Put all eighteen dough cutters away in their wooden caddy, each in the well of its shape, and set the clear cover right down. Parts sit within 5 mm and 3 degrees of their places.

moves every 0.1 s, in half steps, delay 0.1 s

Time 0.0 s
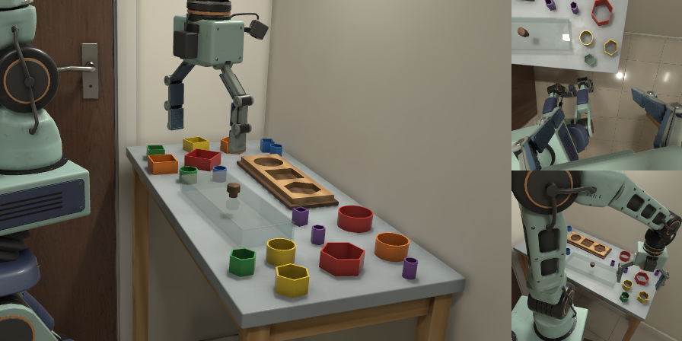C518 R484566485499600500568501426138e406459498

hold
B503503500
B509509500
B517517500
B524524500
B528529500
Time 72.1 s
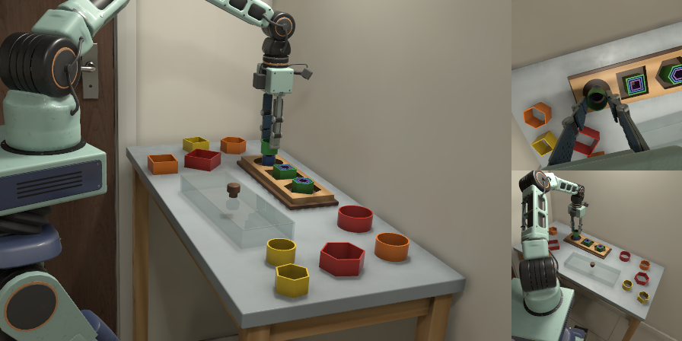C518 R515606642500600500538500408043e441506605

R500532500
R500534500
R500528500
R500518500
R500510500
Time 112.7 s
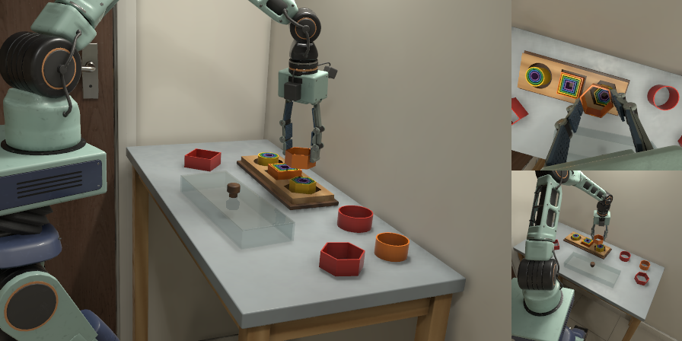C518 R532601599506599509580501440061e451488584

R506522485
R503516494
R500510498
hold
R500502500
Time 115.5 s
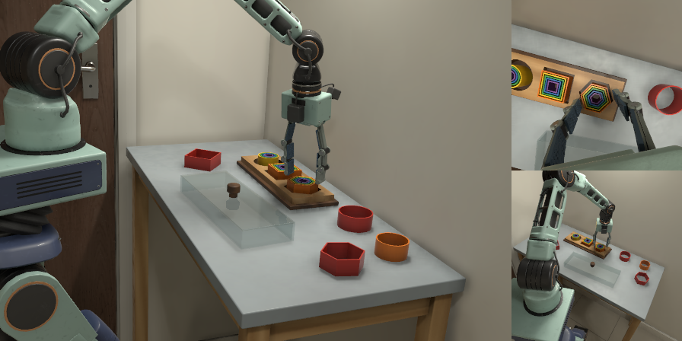C518 R534610594506599508579500438073e457492583

R543490418500518500504e530508476
R549502410500520500500e539514472
R550502411500518500500e541516468
R548500412500518500500e541518468
R548500414500520500500e539518468
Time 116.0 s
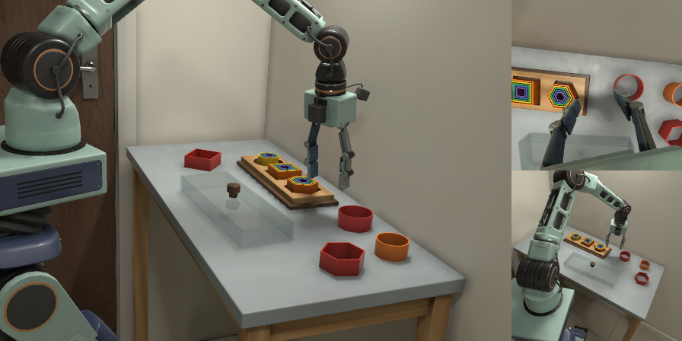C518 R546606573507599507568500426077e465494576

R548500412500520498500e540520466
R547500410500520498500e540524464
R546500412500518500500
R548500412500520500500
R548500412500520498500
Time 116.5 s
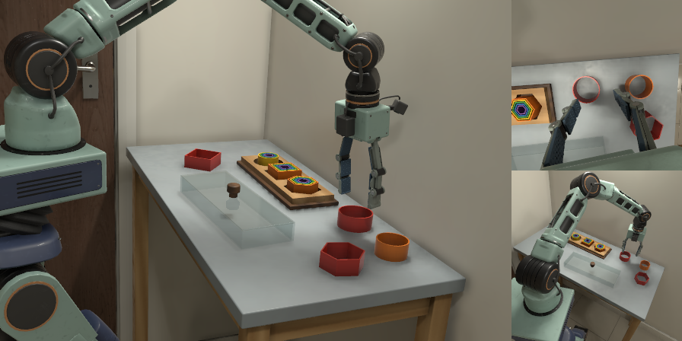C518 R559606549508599506553501415077e476500566

R546502414498518498500
R540510425498516498500
R531520444500514498500
R517524468
R508522489
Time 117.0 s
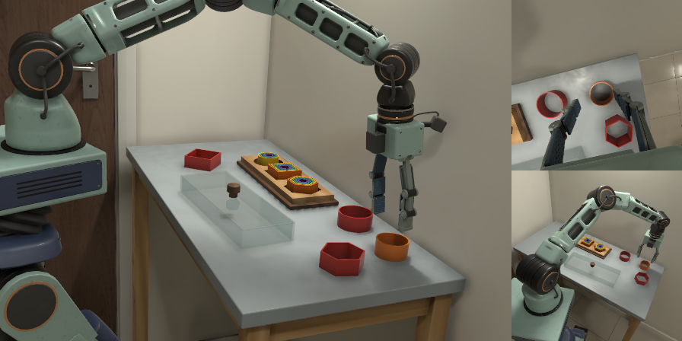C518 R571609528509599504539501408077e486510554

R502514498
hold
hold
R500500502
hold
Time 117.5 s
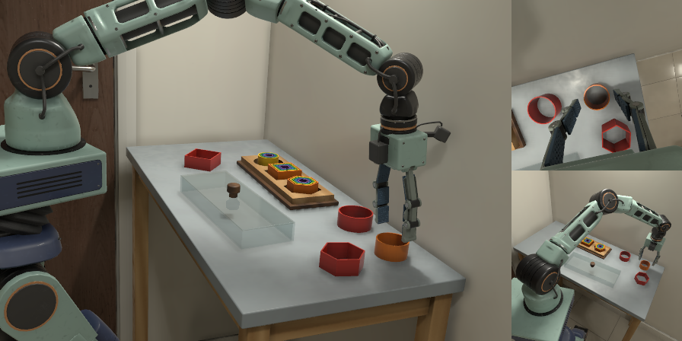C518 R572612527510599504538500408077e488511553

hold
R500512500
R500522500e507518507
R500528500e507520507
R500528502e506514503
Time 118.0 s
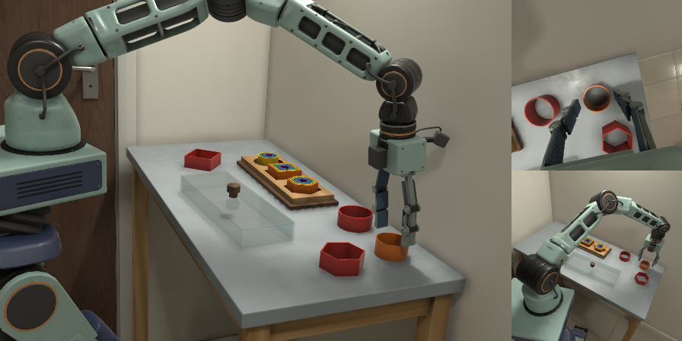C518 R572615527510599504538500408077e488513553

R500520500
R500514498
hold
hold
R500498500500500500483
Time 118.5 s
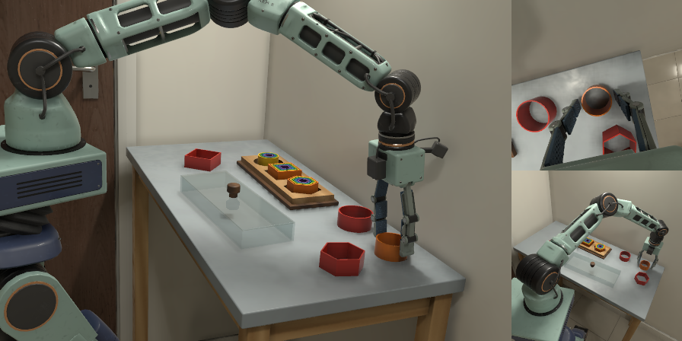C518 R572619527510599504538500408077e489516553

R500500500
R500502500
hold
hold
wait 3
R500482502
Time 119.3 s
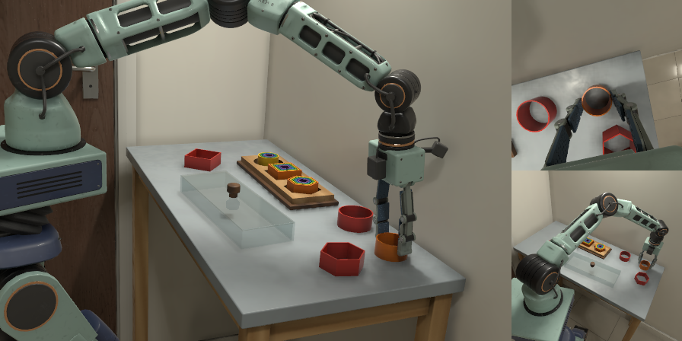C518 R572619527510599504538500408062e489516553

R497462506
R488446524
R476446547
R466458574
R457474590
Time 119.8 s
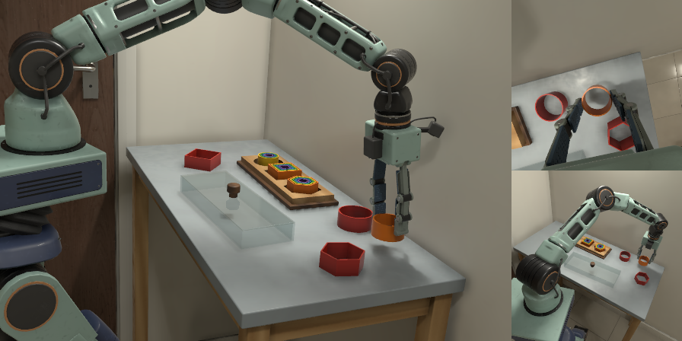C518 R569609532510599505538500408062e485508557

R452484598e454468564
R450490597500500502500
R452492598
R454492598
R452492600
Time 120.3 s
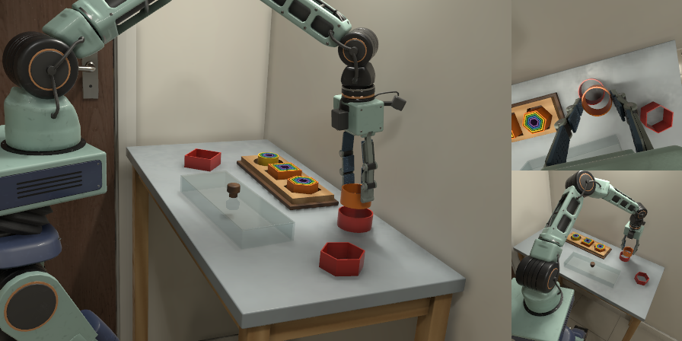C518 R556605558510599504538500407062e471498573

R450494599e450486549
R452494600e448490548
R452494598
R450494597
R453494596
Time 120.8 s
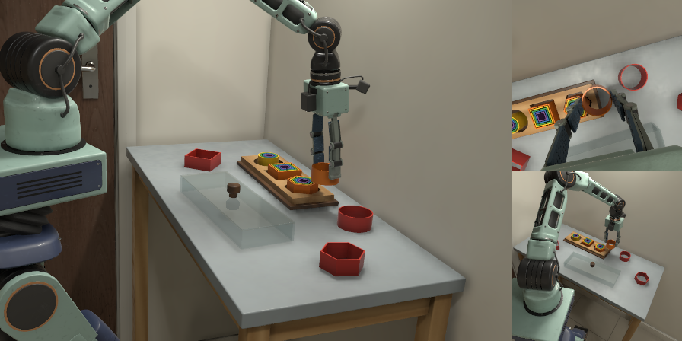C518 R543603585510599504538500407062e457494585

R452496598
R452496602e453506539
R452494600e454508537
R452494598e457508532
R450496597e459510530
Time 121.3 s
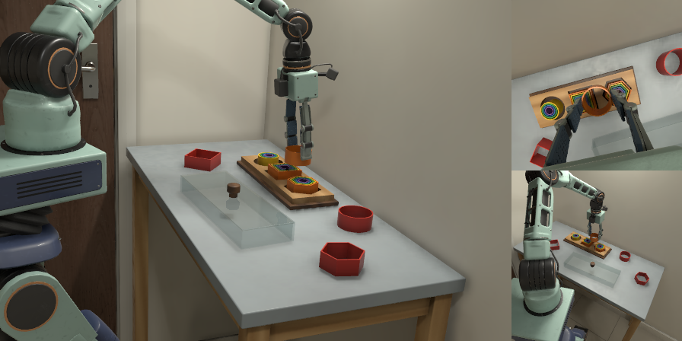C518 R529601612510599504538500407062e444494595

R453496596e463514529
R456498588e468514525
R464500575502500500500e474514522
R473512556
R482522536
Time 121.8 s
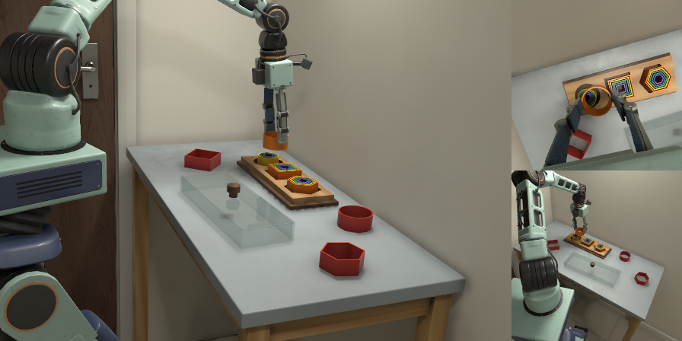C518 R517600636510599504538500407062e435498603

R491522517
R497516506
R500508502
R500504500
R500502500
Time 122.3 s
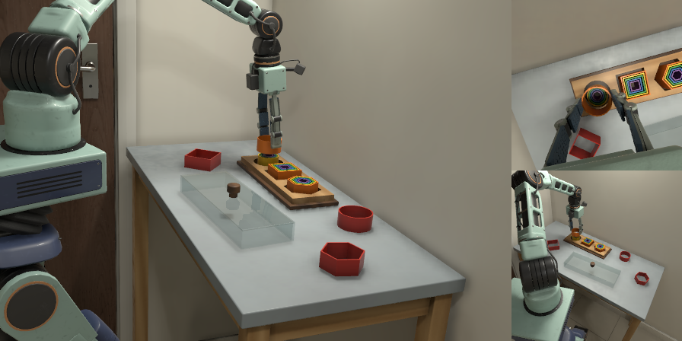C518 R515605641510599504538500407062e434501605

hold
hold
R500504500
R502510500
R500520500
R500528500
